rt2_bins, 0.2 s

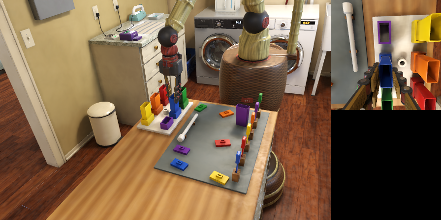R 508 -298 117, -1 0 -100, -9 -100 0, 25. Base. Camera 1490 108 708, -77 -36 -53, -36 93 -10

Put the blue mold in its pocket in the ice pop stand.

0 128 128 124 128 128 128 217 128 128 128
